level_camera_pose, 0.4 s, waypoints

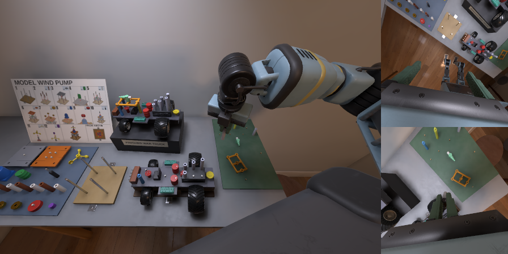R 118 331 323, 10 98 19, 87 0 -49, 10. L -298 73 81, 0 100 0, 94 0 34, 110. Base. Head -20 45. Camera 537, 0 71 71, 100 0 0
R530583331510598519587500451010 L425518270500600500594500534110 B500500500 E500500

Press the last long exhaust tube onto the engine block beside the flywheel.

R511576303510598518587500451000
